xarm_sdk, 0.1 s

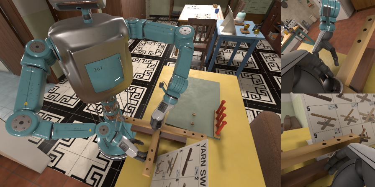R 519 -43 31, 12 68 -72, 99 -17 1, 39, tips 15 20 124, 21 74 125, 4 74 125. L 489 70 105, 0 0 -100, -19 98 0, 30, tips 15 -24 124, 21 -69 125, 4 -70 125. Base. Camera 759 -207 678, -60 41 -69, 59 81 -4
right.set_servo_cartesian([519.1, -42.7, 30.6, 179.2, -44.0, 80.9])
right.set_gripper_position(345)
right.move_thumb(15.0, 19.9, 124.4)
right.move_index(21.2, 73.8, 125.3)
right.move_middle(4.1, 74.0, 125.2)
left.set_servo_cartesian([489.1, 69.9, 105.1, 179.8, 0.2, -168.9])
left.set_gripper_position(269)
left.move_thumb(15.5, -24.0, 124.2)
left.move_index(21.3, -69.4, 125.3)
left.move_middle(4.2, -69.6, 125.1)
base.move(0.0, 0.0, 0.0)

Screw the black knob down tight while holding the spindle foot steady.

right.set_servo_cartesian([518.0, -43.5, 26.4, 180.1, -43.6, 80.2])
right.set_gripper_position(348)
right.move_thumb(14.9, 20.1, 124.3)
right.move_index(20.2, 73.7, 125.5)
right.move_middle(4.1, 73.6, 125.5)
left.set_servo_cartesian([489.2, 70.1, 105.1, 179.8, 0.2, -172.7])
left.set_gripper_position(236)
left.move_thumb(15.5, -23.2, 124.2)
left.move_index(20.8, -65.2, 124.8)
left.move_middle(4.4, -65.7, 125.1)
base.move(-0.1, 0.0, 0.0)
